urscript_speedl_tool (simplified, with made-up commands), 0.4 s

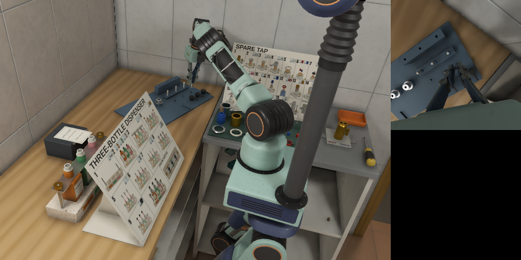R 35 790 1560, -8 99 14, 83 -1 55, 11. Base. Camera 1722, 4 57 82, 100 -7 0

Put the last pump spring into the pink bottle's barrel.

speedl(in_tool([0.000, -0.001, -0.005, 0.00, 0.00, 0.00]), a=5)
rq_move(255)
set_base([0.000, 0.000, 0.000])
